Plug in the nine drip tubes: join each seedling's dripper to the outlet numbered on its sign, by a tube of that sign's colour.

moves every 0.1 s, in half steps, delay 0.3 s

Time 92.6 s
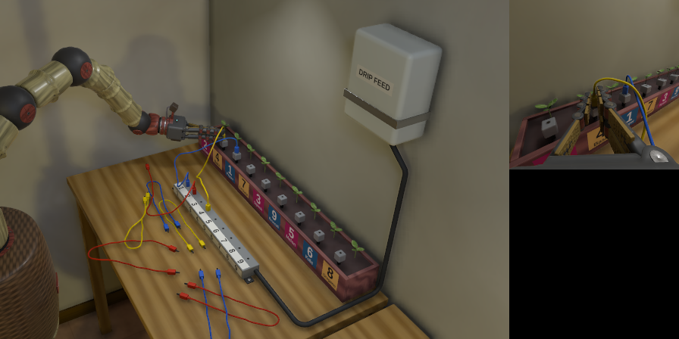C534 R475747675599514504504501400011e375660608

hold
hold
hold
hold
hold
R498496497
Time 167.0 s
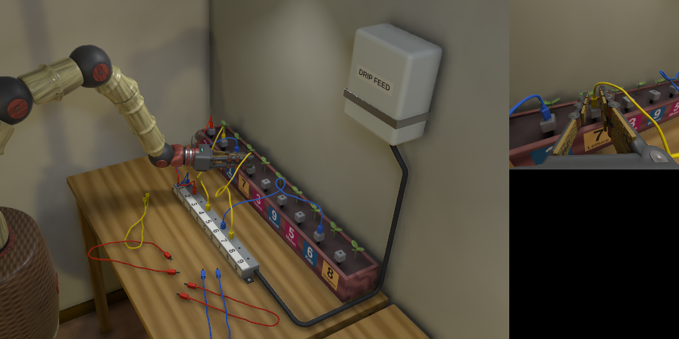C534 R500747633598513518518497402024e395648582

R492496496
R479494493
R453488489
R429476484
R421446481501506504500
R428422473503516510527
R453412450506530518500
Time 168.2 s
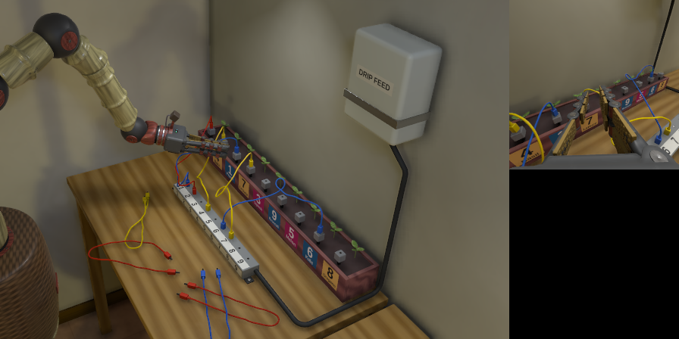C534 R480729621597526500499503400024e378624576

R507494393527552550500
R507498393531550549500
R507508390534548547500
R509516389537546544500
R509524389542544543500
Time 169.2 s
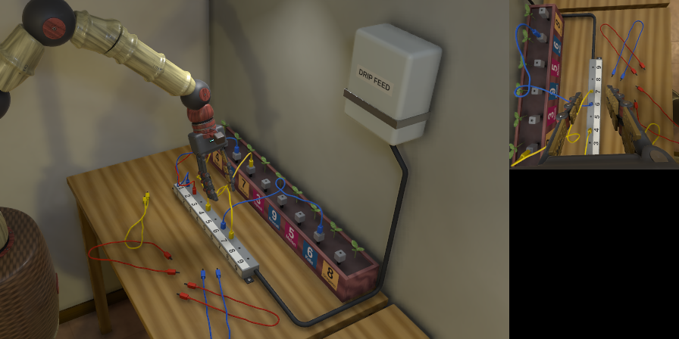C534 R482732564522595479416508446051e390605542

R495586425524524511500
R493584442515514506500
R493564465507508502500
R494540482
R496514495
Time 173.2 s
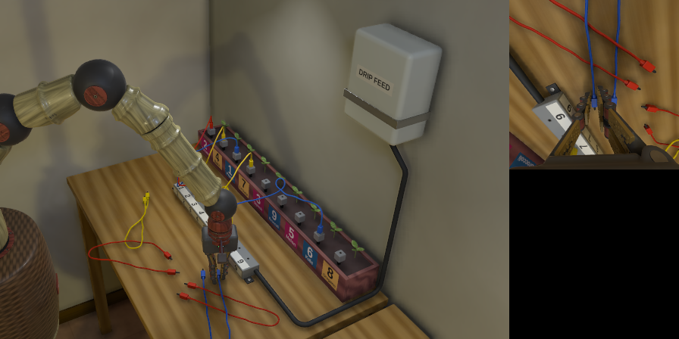C534 R483780533498599514401500483011e418630519

R497450502493496498500
R498422507483488498500
R497414512462474494500
R495424519445464488500
R496434524436460479500
R496442524435460475500
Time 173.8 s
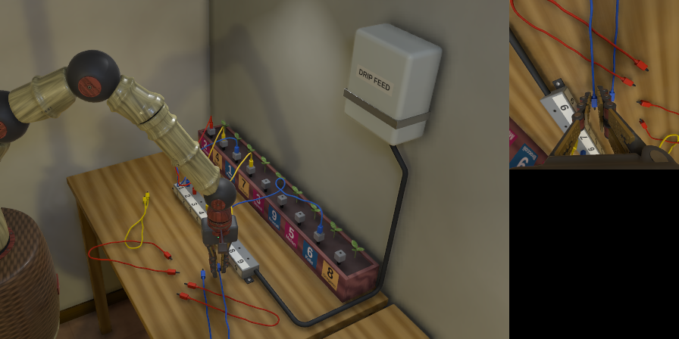C534 R483771533499600508402500479011e414624521

R497448522438460467500
R497454525445460462500
R498464530449458458500e469512570
R500472533453456456500e479524567
R508494532460452452500e498546562
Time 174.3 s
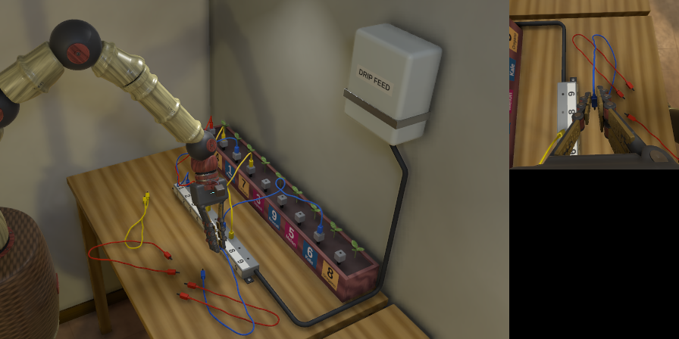C534 R482755539522588459415497448011e401616541

R512516529466450450500
R518532519473446450500
R522542508479442450500
R534546498487444457500
R555544492491450466500
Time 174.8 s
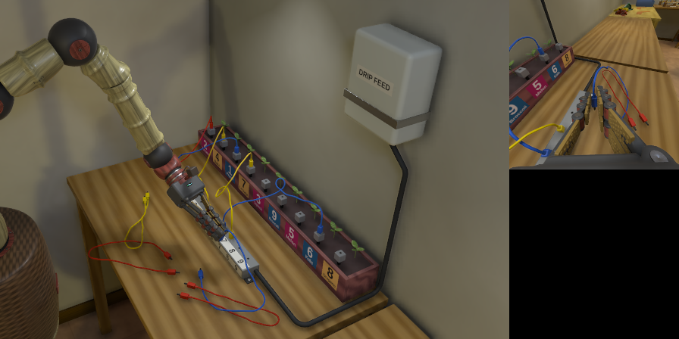C534 R483751547571549449442499419011e396624557

R561532490496466478500
R551520490500484490500
R531506494
R512500499
R502500499
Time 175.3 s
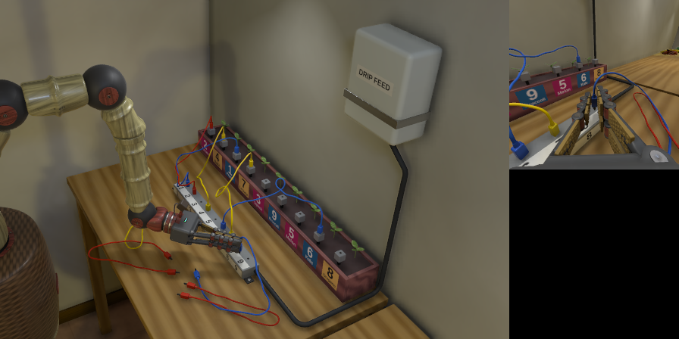C534 R495763547597515482482500402011e412650552

hold
hold
hold
hold
hold
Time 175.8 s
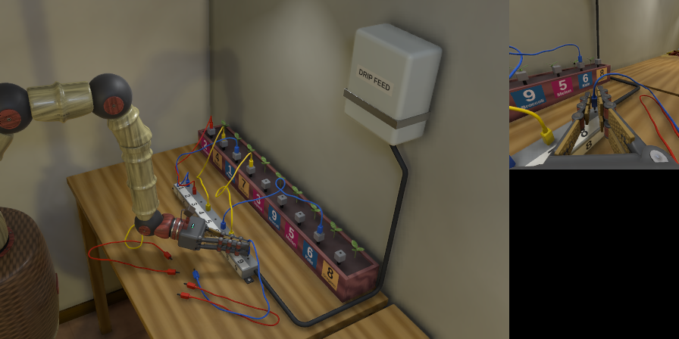C534 R499765547598514484484501401011e414653550

hold
R499496496
hold
hold
hold
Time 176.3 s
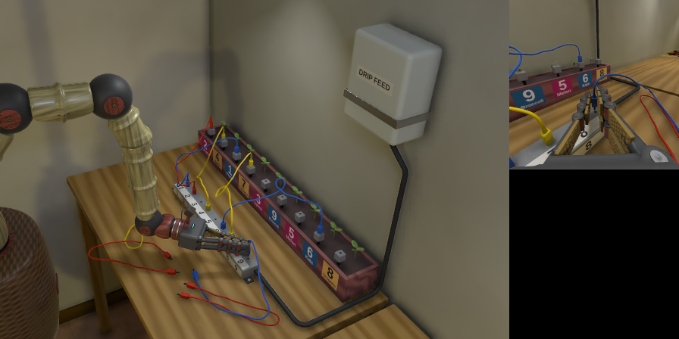C534 R499765547598514484484501401011e414653550

hold
hold
hold
hold
hold
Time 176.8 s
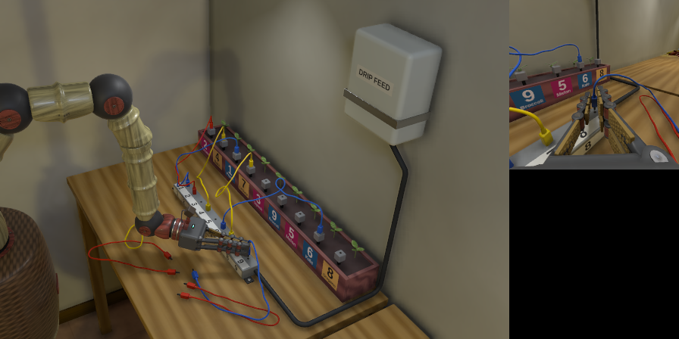C534 R500765546598514484484501401011e414653550

hold
hold
hold
hold
R499500496
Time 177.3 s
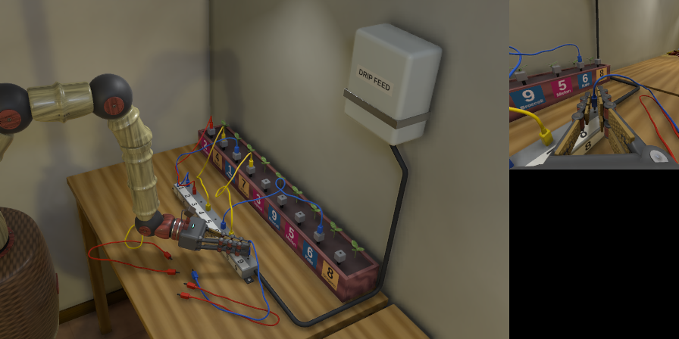C534 R500765546598514484484501401011e414653550

R500504497
R499506498
R499506498
R499506498
R498506497
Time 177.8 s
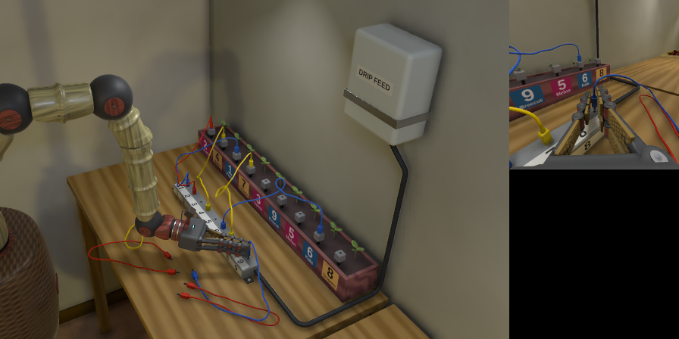C534 R500765546598514484484501401011e415653550

R498508497
R499510498
R500510497
R500506497
hold
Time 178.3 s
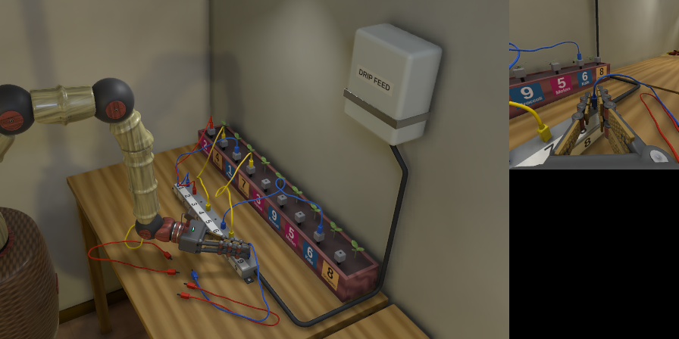C534 R500767546598513484483501401011e415656550

hold
R499510498
R499514498
R499520498
R499522498
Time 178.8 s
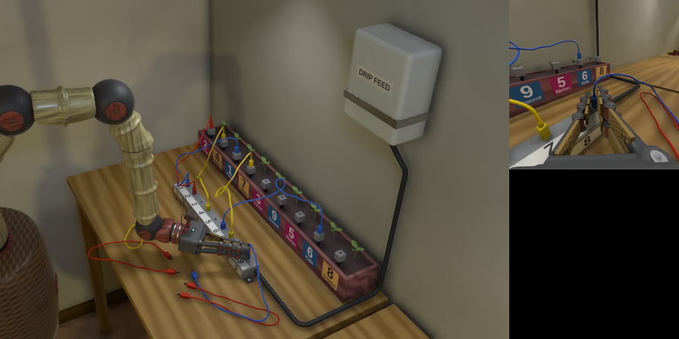C534 R499768546598513484483501401011e416656551

R499524498
R500526497
hold
hold
hold
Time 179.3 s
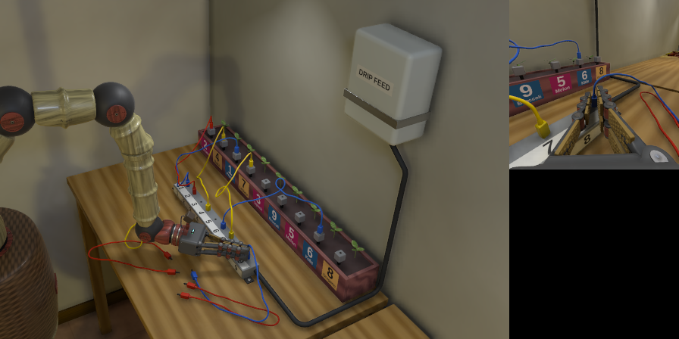C534 R499769546598512483483501401011e416659551

R500512497
R500506497
R499498498
R499494498
R498492497
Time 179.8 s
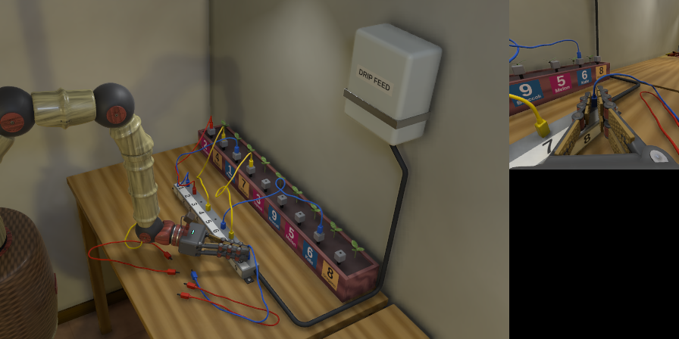C534 R499769546598512483483501401011e416659551

hold
hold
R499494498
R499496498500500500512
hold
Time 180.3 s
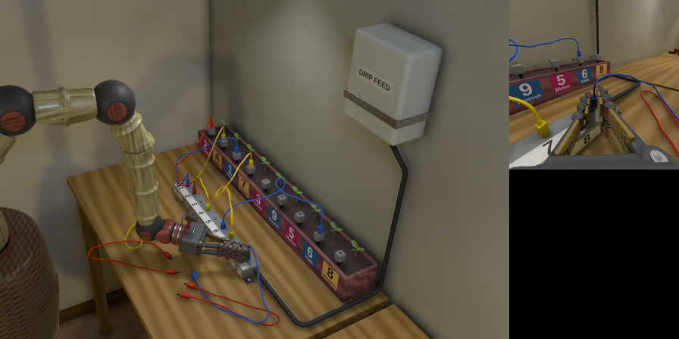C534 R500769546598514484484501401011e416657551

hold
hold
hold
hold
R496498498
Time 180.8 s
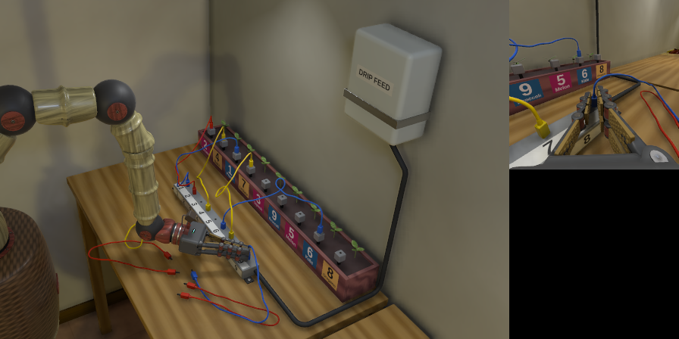C534 R500769546598515484483501401014e416656551

R490498497
R479494499
R448488505
R422478511500502503500
R422458511492518519500
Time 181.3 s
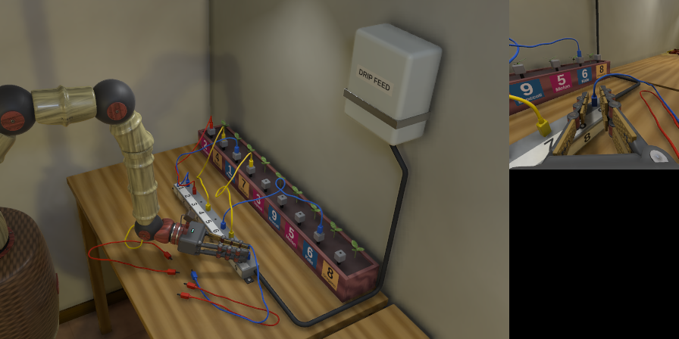C534 R498769547598514484484501401024e415656551

R439440507486532537527
R460438504487538551500
R474446493494538561500
R485458484501534563500
R487468477507528561500
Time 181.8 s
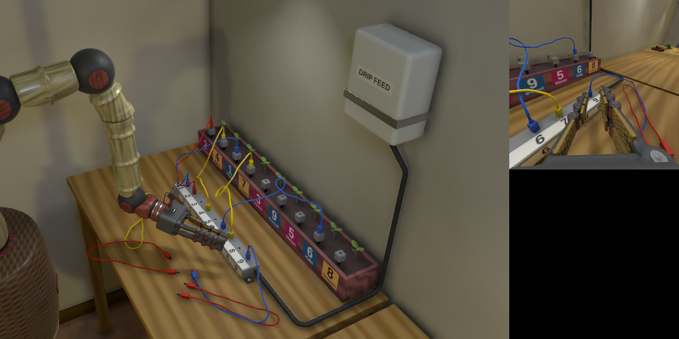C534 R481760549590530468470490405024e403641559

R486478473513524556500
R488484469518520552500
R488490466522516551500
R490494465526512549500
R490496462531510546500
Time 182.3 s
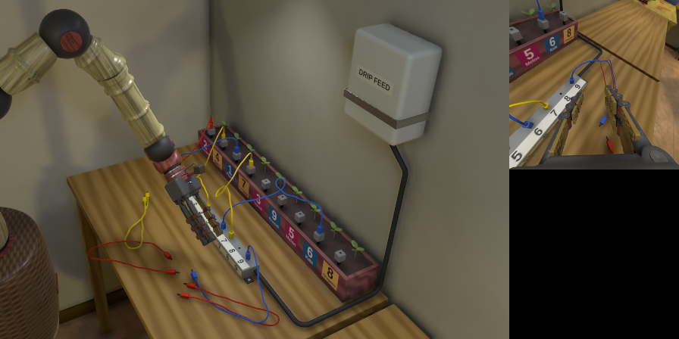C534 R477751544551571452456473414050e393615551

R488502459536510546500
R486508453543508545500
R483516450548506541500
R477528445549504533500
R471538444544504524500
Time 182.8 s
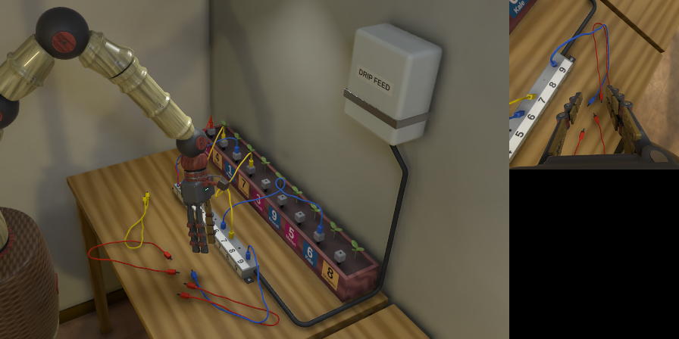C534 R473752534510595472458478412051e398609535

R474536457527502512500
R480528478
R488514494
R496502501500500500500
hold
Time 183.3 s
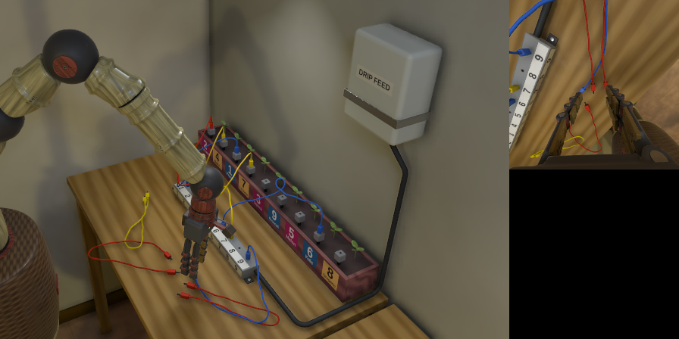C534 R467761522488599506459500409051e406613516

R499496498
R496496501500502500500
R490494510497508500500
R485492520497516500500
R481490528492536499500
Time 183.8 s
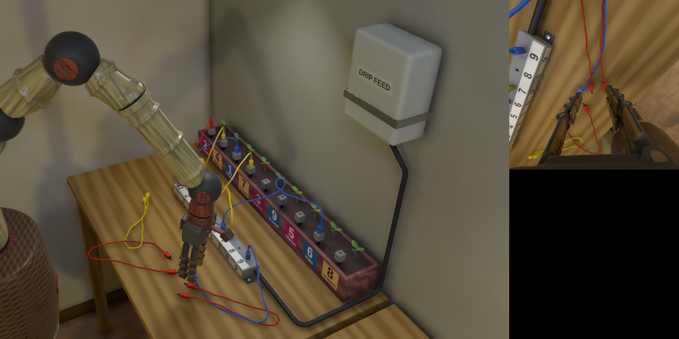C534 R466762521487599506459500409051e407614515

R478490530487556500500
R481490528484568500500
R485492522486572498500
R483494521488572497500
R484492518488572497500
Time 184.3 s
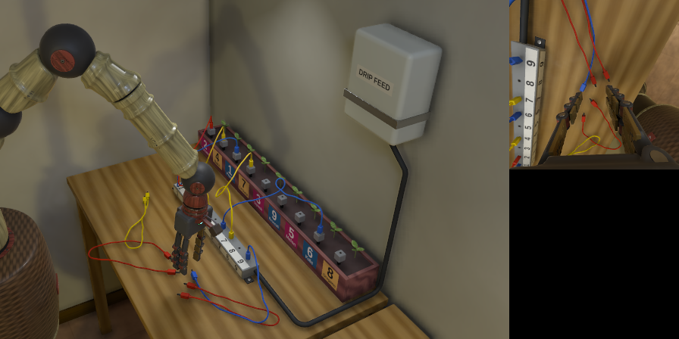C534 R462761527489599503431494427051e404611519

R486492518488572494500
R486494518488574494500
R484494518489574493500
R485492520491572492500
R484494518491572492500
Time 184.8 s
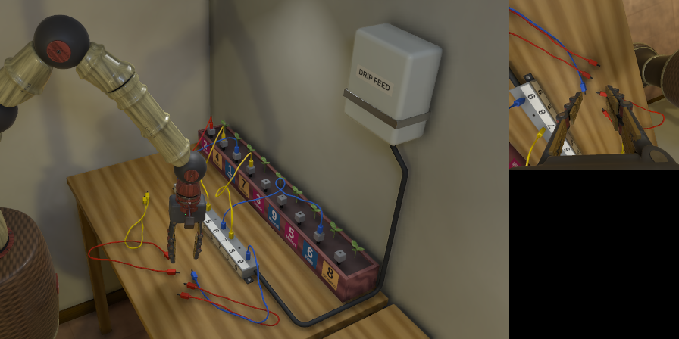C534 R459760533492600497401492487051e400609524

R484494518493574491500
R486494518494574489500
R486494518495574491500
R485496517495574491500
R485496517496572488500
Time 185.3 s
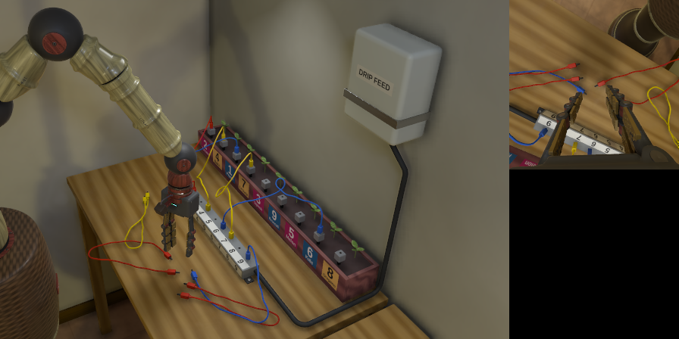C534 R455759539497600493416501554051e396607528

R485496517497572487500
R484494518500574487500
R486494518500574487500
R485496517500572487500
R484498518503572488500
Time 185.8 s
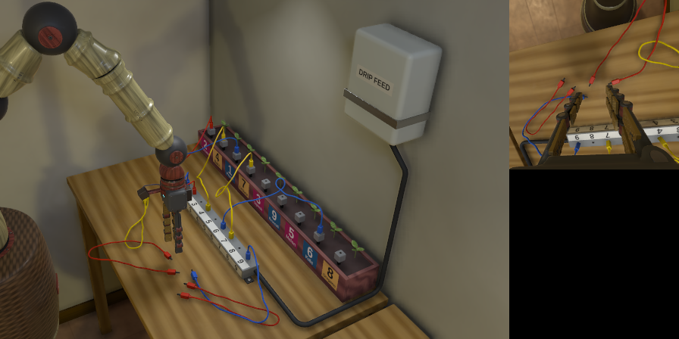C534 R451758544501599490469510594051e392605532

R485498517504574486500
R484500518504574486500
R482500519506572488500
R480504526507566489500
R477508529507556489500
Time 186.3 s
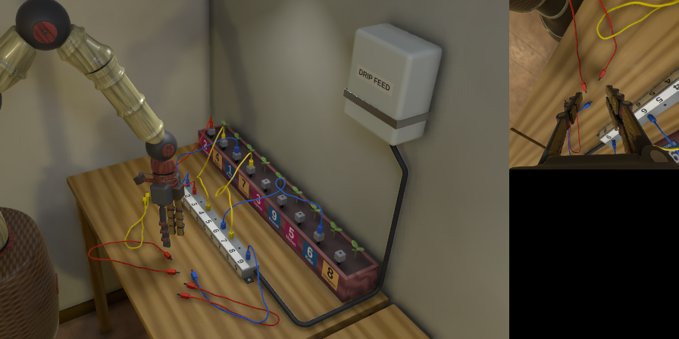C534 R448758549506599489537508593051e388604535

R479514524505536493500
R485514520503516498500
R492508509
R496502501500500500500
R498498497
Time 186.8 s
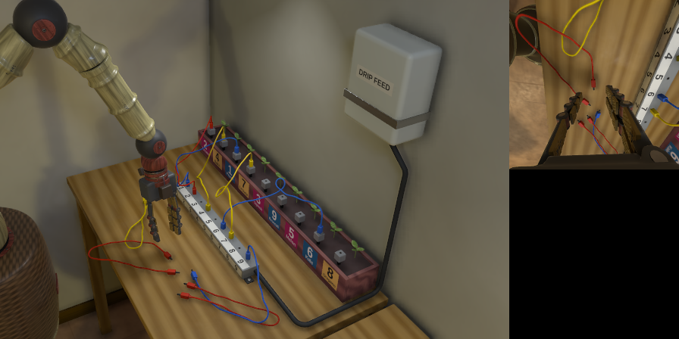C534 R443761556510599490576499565051e386604539

hold
R499498498500500500475
R494512499
R491532502500498500500
R491556502
R493568501503498500500
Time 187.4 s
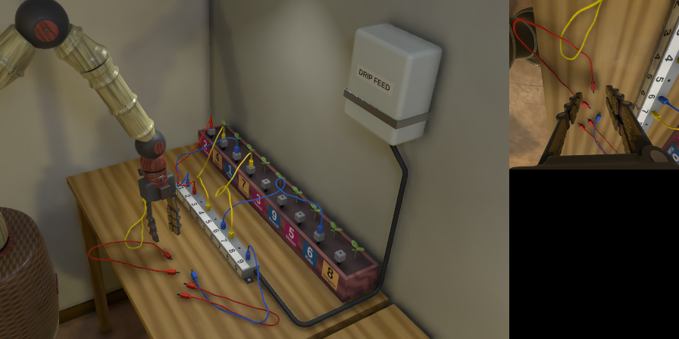C534 R442762558510599489577499564051e386605541

R496558498503498500500
R498538497
R498520497
R498510497
hold
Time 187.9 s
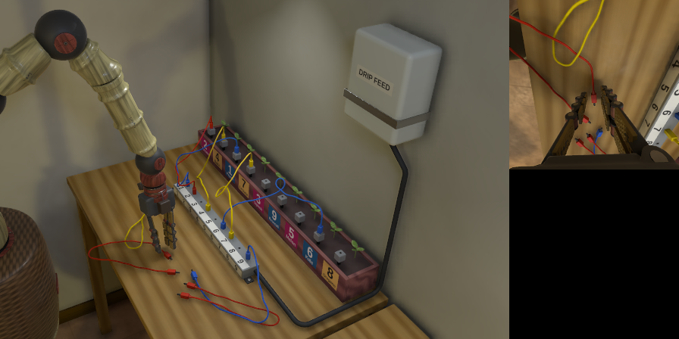C534 R441777558509599490576500565025e394614545

hold
hold
R498500497500500500474
hold
hold
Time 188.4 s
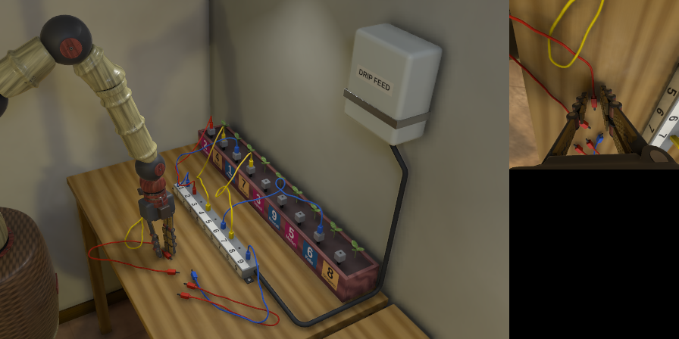C534 R441780558510599491576499566025e396616546

hold
R498500497
hold
hold
hold
hold
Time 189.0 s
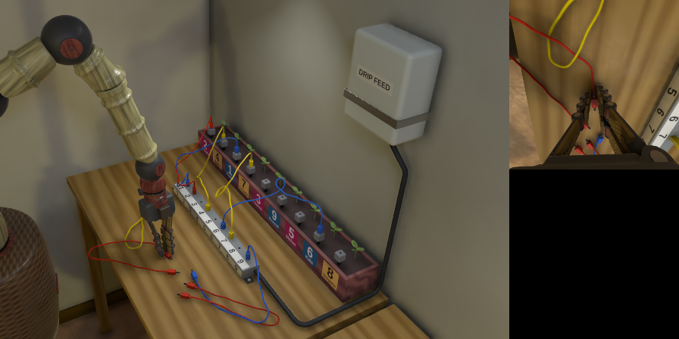C534 R441780558510599491576499565012e396616546

hold
hold
hold
R499492498
R499480498
R502454503501502502500
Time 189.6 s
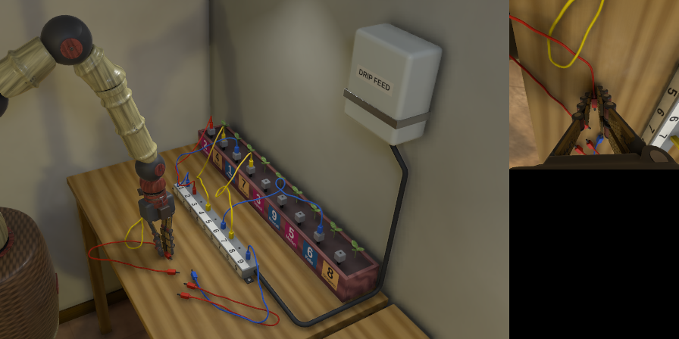C534 R441780558510599490576499566011e396616546

R503430508505508506500
R508424514514518512500
R510430520523526520500
R515440529534532527500
R517450535543538529500
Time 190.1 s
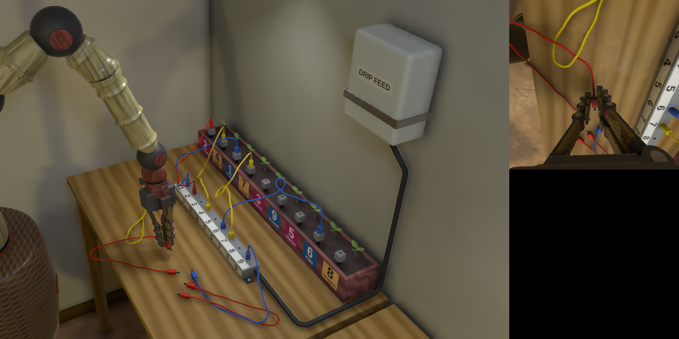C534 R441770560507600493578499562011e392611543

R519458541552540528500
R517466545558542525500
R517474548563542522500
R517482548566544516500
R516490549566546509500
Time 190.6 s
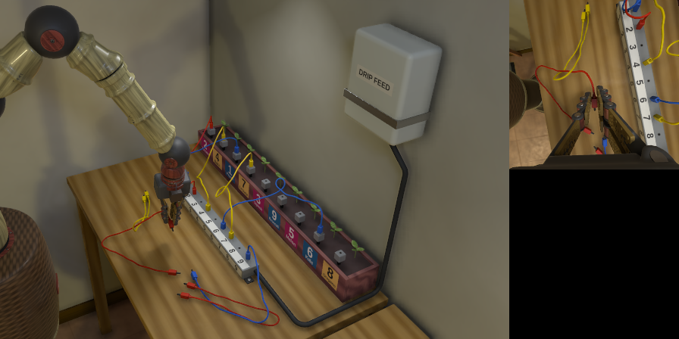C534 R446756569487595530594502534011e393607532

R514496550565548502500
R512502551563548496500
R512508551559552491500
R514518553554554488500
R516528556550558483500
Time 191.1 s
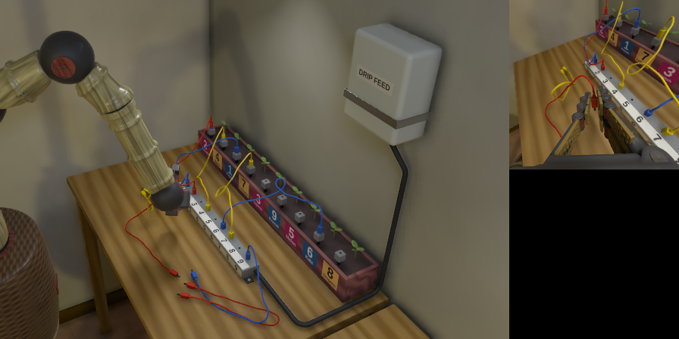C534 R450753583502560580600502496011e402616522

R523534561541554481500
R533534568528544483500
R535526567515528490500
R527516550506514495500
R517508528
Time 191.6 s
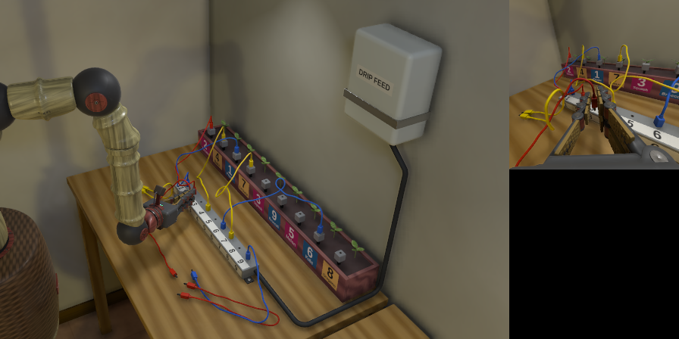C534 R456760598547518586588501452012e412641533

R507504509
R502502503
hold
hold
hold
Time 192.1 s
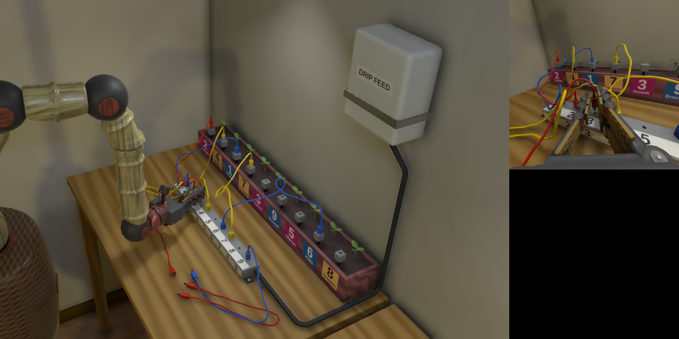C534 R462764608556512582583500444011e412652547

hold
hold
hold
hold
R499500496501500502500
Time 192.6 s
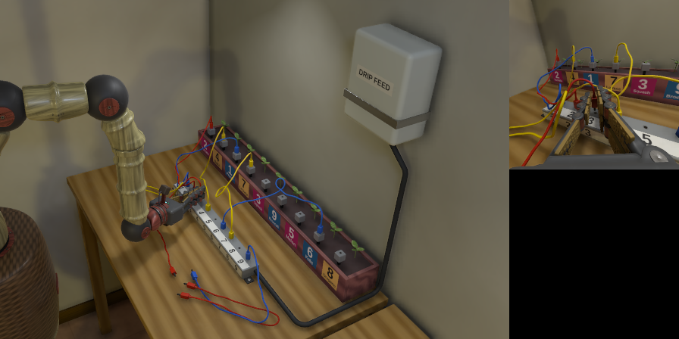C534 R462764609556513582583500444011e412652547

R499504496
R500506497
R500506497
R499504498
R499506498
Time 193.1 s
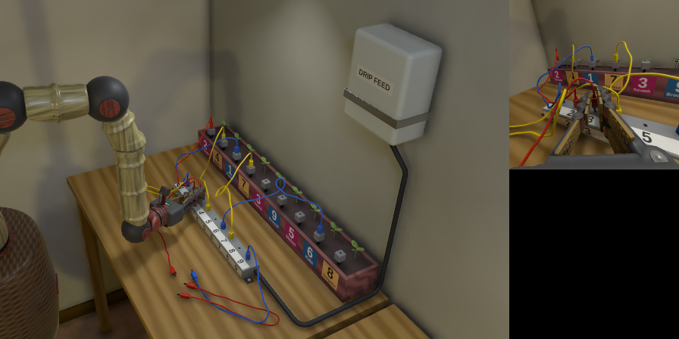C534 R462765608556513582583501444011e413653547

R499508498
R498510497
hold
hold
hold
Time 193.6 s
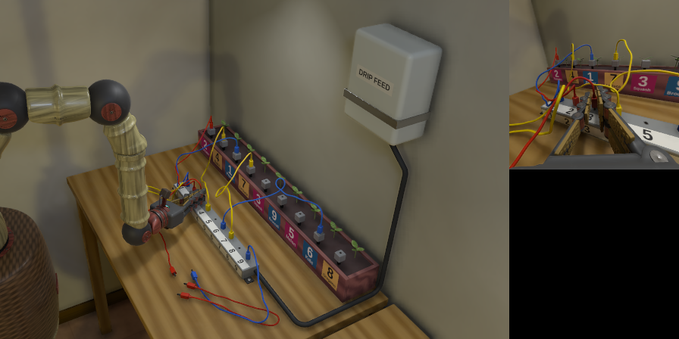C534 R462767608556512582583501444011e414655548

hold
R498510497
R498516497
R498520497
R498524497
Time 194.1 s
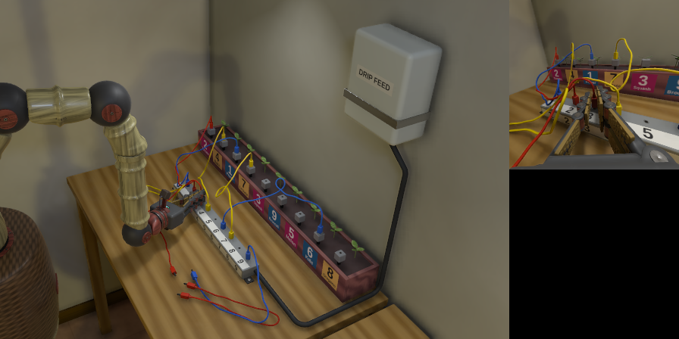C534 R462768608556512582583501444011e414656548

R498528497
R497530500
hold
hold
hold
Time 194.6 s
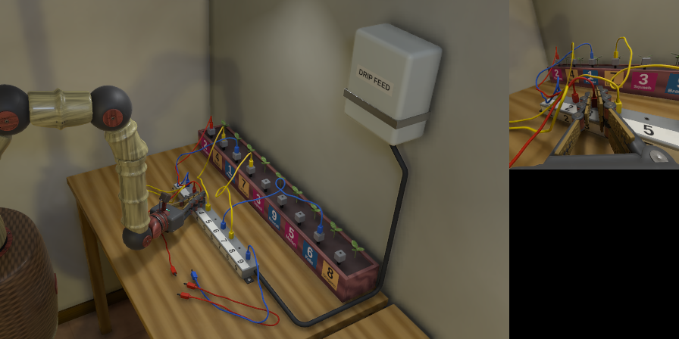C534 R462769608556509583583501444012e415659548

hold
R498514497
R498504497
R498498497
R496492498
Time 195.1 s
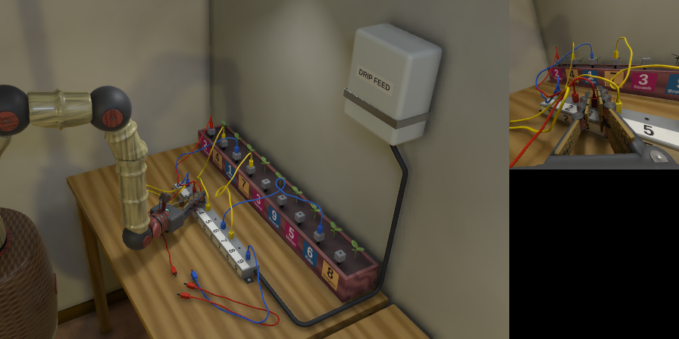C534 R462769608556510583583501444011e415660548

hold
hold
hold
hold
R498494497
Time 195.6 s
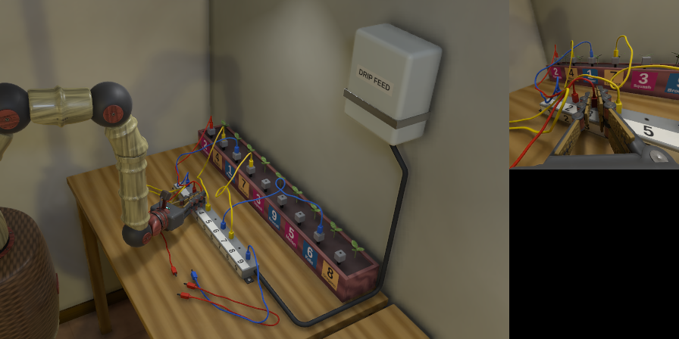C534 R462769609556513582583501444011e414657548

R498496497500500500512
hold
hold
hold
hold
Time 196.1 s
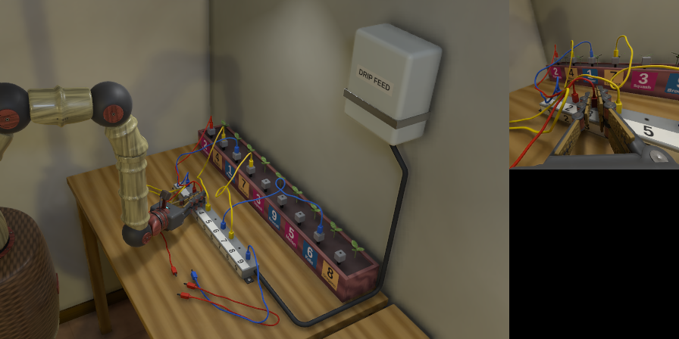C534 R462769609556513582582500443011e414657548

hold
R499496496
R495496491
R487494480
R469488454
